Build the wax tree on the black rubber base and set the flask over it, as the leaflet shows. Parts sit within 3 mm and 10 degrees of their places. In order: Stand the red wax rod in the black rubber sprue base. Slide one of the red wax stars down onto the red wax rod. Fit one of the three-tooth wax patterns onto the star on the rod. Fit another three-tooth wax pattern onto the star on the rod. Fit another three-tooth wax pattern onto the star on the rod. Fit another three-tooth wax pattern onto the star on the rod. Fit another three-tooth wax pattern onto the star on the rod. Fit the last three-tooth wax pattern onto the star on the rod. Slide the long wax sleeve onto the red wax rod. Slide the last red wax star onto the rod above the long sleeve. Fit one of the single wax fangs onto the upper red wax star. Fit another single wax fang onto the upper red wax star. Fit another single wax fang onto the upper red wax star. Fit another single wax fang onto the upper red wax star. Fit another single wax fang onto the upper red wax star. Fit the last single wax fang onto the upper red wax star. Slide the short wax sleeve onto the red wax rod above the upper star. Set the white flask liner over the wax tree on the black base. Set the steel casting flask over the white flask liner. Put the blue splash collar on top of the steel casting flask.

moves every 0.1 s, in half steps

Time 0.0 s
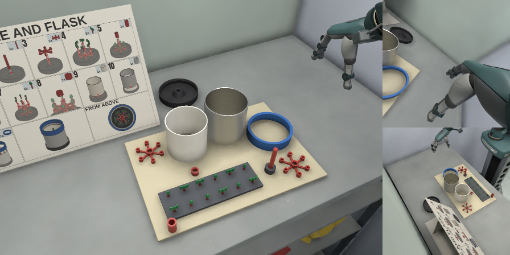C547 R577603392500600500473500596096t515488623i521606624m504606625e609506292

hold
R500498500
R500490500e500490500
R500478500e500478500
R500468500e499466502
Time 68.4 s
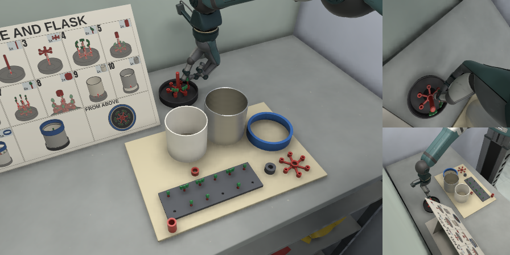C547 R498634423447580473574560532000t522525626i520540614m506540563e555542357

R502508501i500500499
R500510500502498501500
R500510500
R500508500
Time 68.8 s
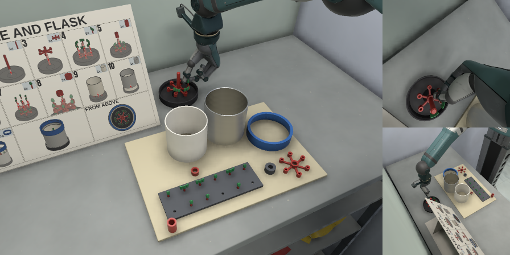C547 R498637423447580473571560536000t523525626i520540614m506540563e555543357

R500506500
hold
hold
hold
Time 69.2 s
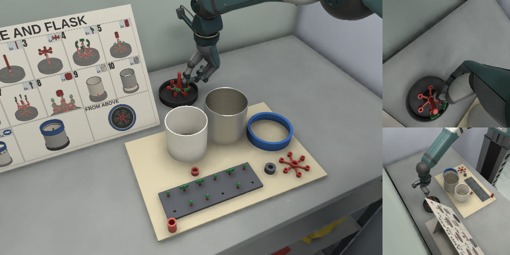C547 R498637423446580473571560536000t523525626i520540613m506540563e555544357

R500494500
R500488500
R500486500
R501486498
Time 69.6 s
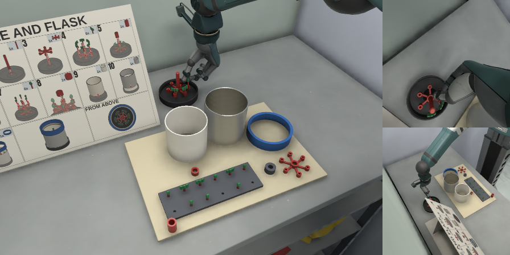C547 R498635423446580473571560536000t523525626i520540613m506540563e555541357

hold
hold
R500500500
hold
R500498500
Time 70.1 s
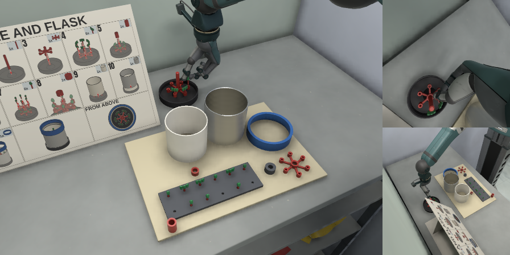C547 R498634423446580473571560536000t523525626i520540613m506540563e555540357

R504486498500510500500
R507472498500524500500
R507456495500538500500
R504450493500546500500
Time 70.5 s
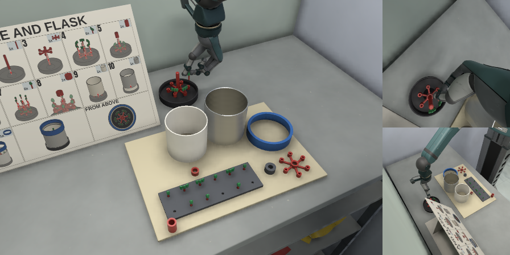C547 R499629423443580481576560524000t523525626i520540613m506540563e554531357

R496460492500540500500
R492476494500528500500
R495488496500514500500
R498496499
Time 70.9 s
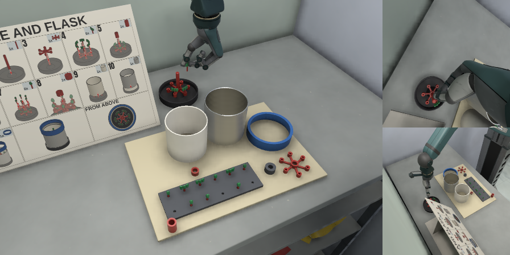C547 R498623422440580495579560507000t523525626i520540613m506540563e554523356

hold
hold
R506504502503492503500
R511510506506484505500
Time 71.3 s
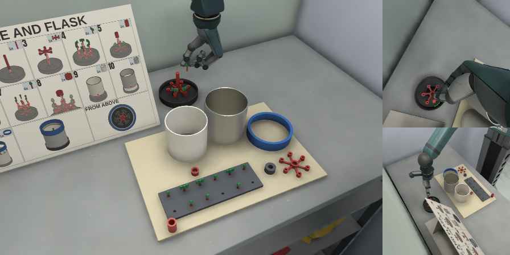C547 R498623422440580494579561509000t523525626i520540613m506540563e554522356

R511522509512472507500
R508536506516464508500
R500540503519462508500
R495536503518466507500
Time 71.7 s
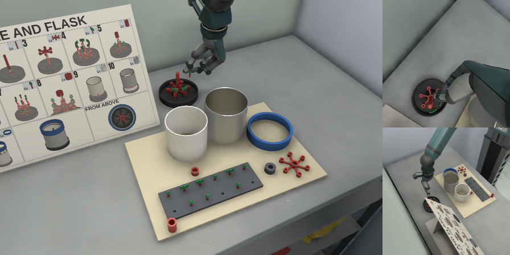C547 R499630423438577488570562534000t523525626i520540613m506540563e555521357

R493528502512476505500
R496522502509484502500
R497514500
hold
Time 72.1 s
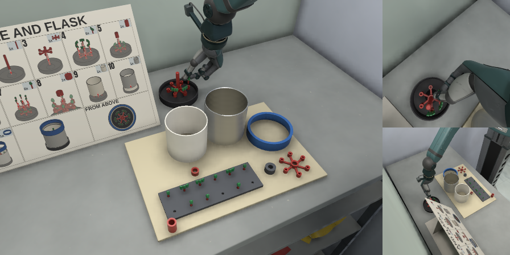C547 R498635423438577485564561547000t523525626i520540613m506540563e555524357

hold
hold
R500504500500500500500
R500508500
R500510500
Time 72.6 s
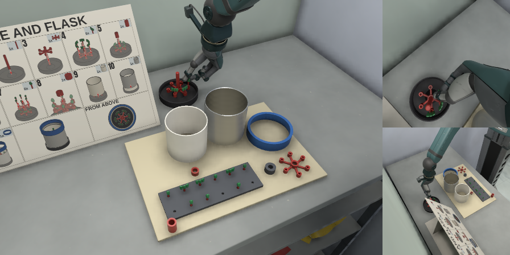C547 R498636423438577485564561547000t523525626i520540613m506540563e555525357

R500510500
R500510500
R500510500
hold
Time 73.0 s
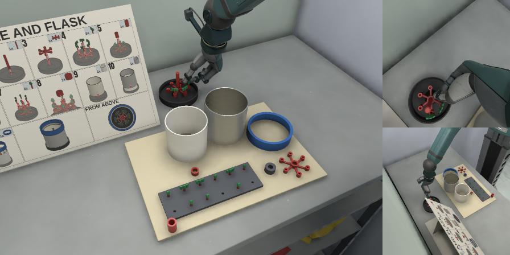C547 R498638423438577485564561547000t523525626i520540613m506540563e555527357

Rt499501500i500499500
Rt498501500
hold
Rt498502500
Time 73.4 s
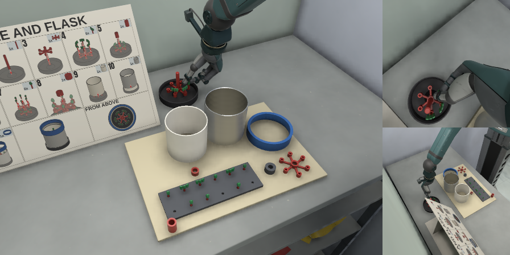C547 R498638423438577485564561547000t522525626i520540614m506540563e555527357

R502500494499510502500
R503500490497522503500
R504500485495532503500
R504500485492536504500
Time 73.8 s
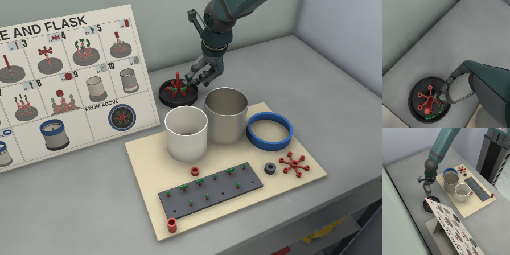C547 R499638422435575492568563536000t521525626i520540614m506540563e554525357

R503500484490536502500
R503502484492536501500
R500502484492536501500
R497500485492538501500
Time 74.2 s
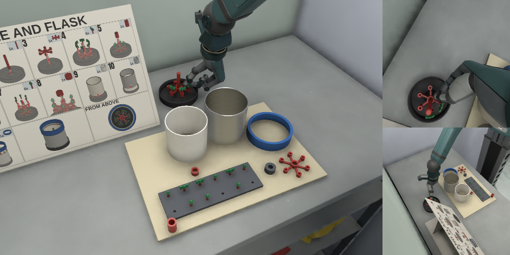C547 R499638419433574505574566513000t521525626i520540614m506540563e553523356

R495498483490538500500
R495498483490536500500
R494500485491536498500
R493500486491536498500
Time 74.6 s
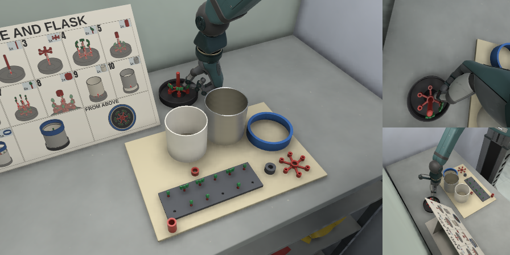C547 R498638416436575518574566488000t521525626i520540614m506540563e551522354

R493498486490536497500
R493498486491536495500
R492500488493532496500
R492500491495524496500
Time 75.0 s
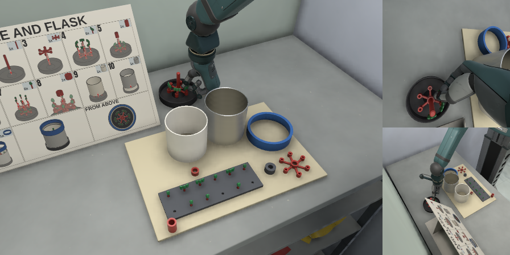C547 R497638414445578529570563466000t521525626i520540614m506540563e549524352

R497500495497512497500
hold
hold
hold
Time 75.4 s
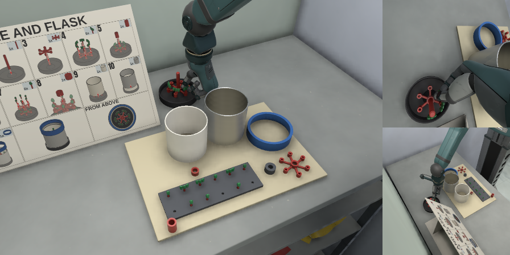C547 R496638413447579531569561461000t521525626i520540614m506540563e549525352

Rt501498500i500501501
Rt504498499
Rt505499499
Rt503498500i500501501
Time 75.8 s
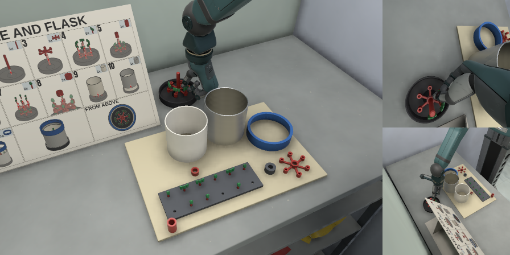C547 R496638413447579531569561461002t524524625i520540615m506540563e549525352

Rt499496500
Rt498496500
Rt497497500
Rt497496500
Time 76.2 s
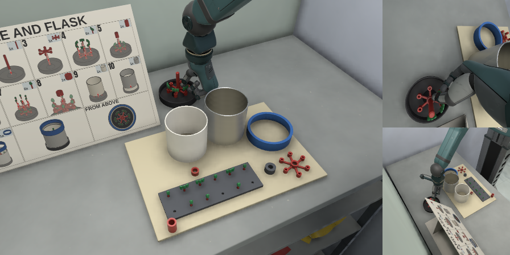C547 R496638413447579531569561461006t523520625i520541615m506540563e549525352

hold
Rt498498500
Rt499500500
hold
R500498500t500503499
R501498498502502501500
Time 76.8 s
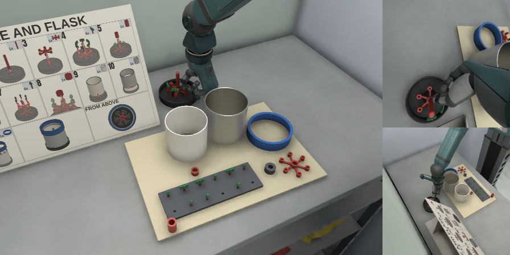C547 R496638413447579531569561461008t520518625i520541615m506540563e549525352

R504496498
R504490498500500500500
R504484498
R501472498500498500500
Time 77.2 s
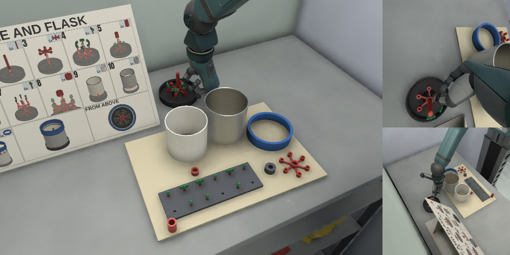C547 R497636413447579531568562461005t521520625i520541615m506540563e549522352

R501462498500492500500
R508460494498472499500
R512460492497452497500
R517464488497432497500
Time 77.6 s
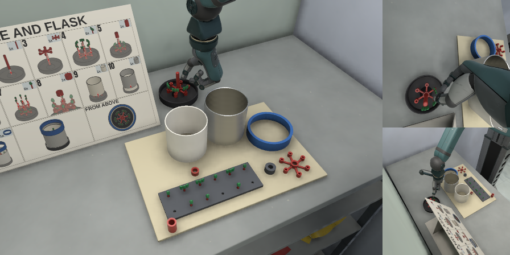C547 R498628412443579520575561474005t521520625i520541615m506540563e551514351

R517470486497420497500
R517474483497414497500
R514476483497410497500
R510478482496408499500
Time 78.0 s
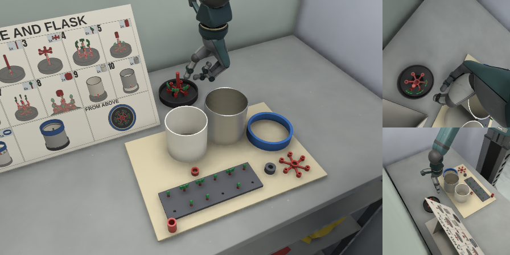C547 R502622407443580483577560521005t521520625i520541615m506540563e554508352

R508482478496408499500
R506482477496408499500
R504482473494408501500
R501484470494408501500
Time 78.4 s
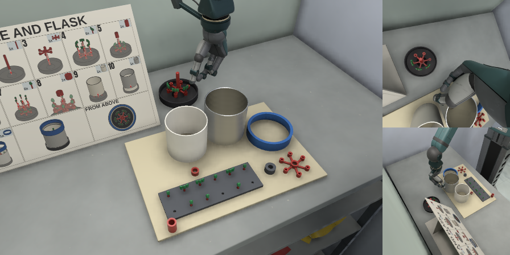C547 R504618400467579448548561563005t521520625i520541615m506540563e554506351

R499486466496408502500
R498488462496408502500
R497488459496408502500
R497490456496408502500
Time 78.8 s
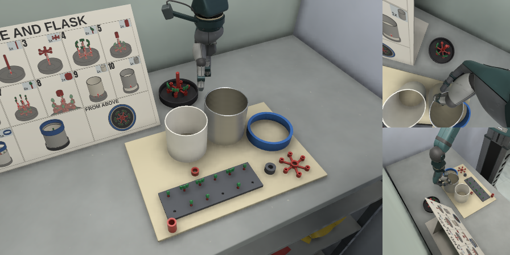C547 R505615392506577437498564577005t521520625i520541615m506540563e552504349

R495492452495408503500
R495494449496408502500
R493494448495408503500
R495496447496410502500
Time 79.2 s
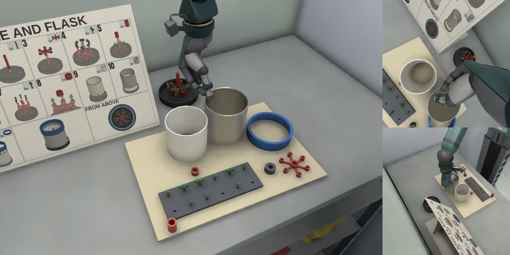C547 R505614382543576451450565557005t521520625i520541615m506540563e549501344

R494498444495410503500
R497502441495408503500
R497502441496408505500
R498504442496408505500
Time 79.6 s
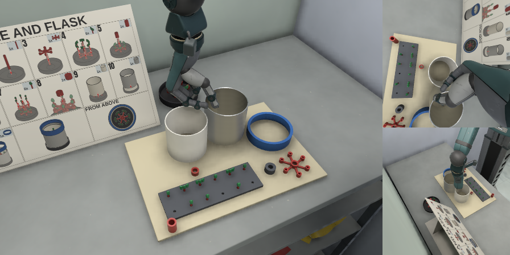C547 R505614371563576486424564512005t521520625i520541615m506540563e545496337

R500506443497410503500
R503510443496410502500
R503510443496408502500
R505512447497408503500
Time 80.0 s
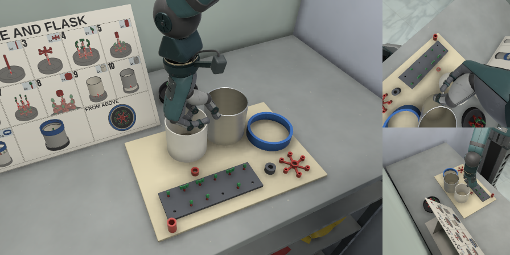C547 R504616360557578526433562460005t521520625i520541615m506540563e542492329

R505514450497410503500
R508516452496410502500
R508518455496408502500
R509520458496408502500
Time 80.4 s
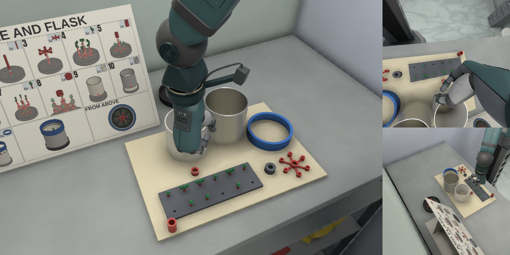C547 R504619351528580553470560426005t521520625i520541615m506540563e541489322

R509524461496408502500
R508526465496410502500
R508528468496410502500
R509530474496412502500
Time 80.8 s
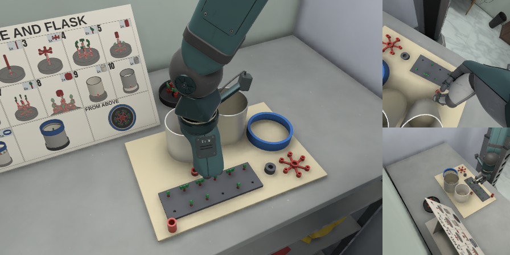C547 R504625344489582557522558421005t521520625i520541615m506540563e539488318

R506534477496416502500
R504534483496428502500
R501534486497440500500
R501534493499458502500
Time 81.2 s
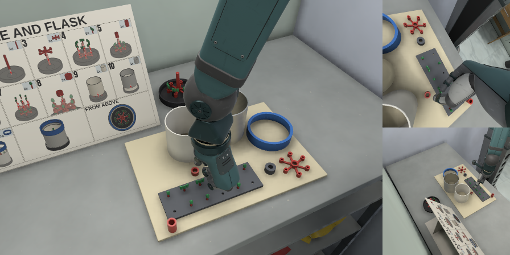C547 R504632339461583541559556442005t521520625i520541615m506540563e537491318

R501530496499474502500
R501518498500488500500
R501506498500496500500
hold
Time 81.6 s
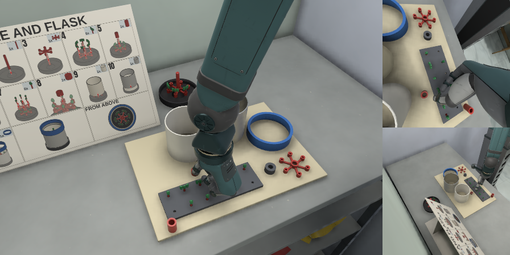C547 R504636338456583535566556450005t521520625i520541615m506540563e535494318

hold
Ri500499498
hold
hold
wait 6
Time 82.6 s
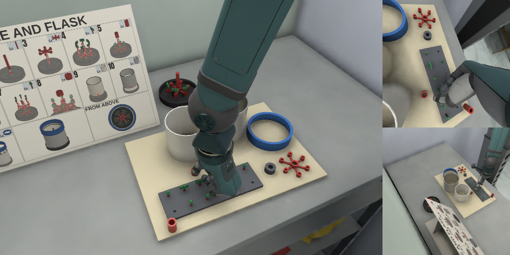C547 R504636338456583535566556450005t521520625i520540613m506540563e535494318

R499512502
R499524502
R499528502
R500522500
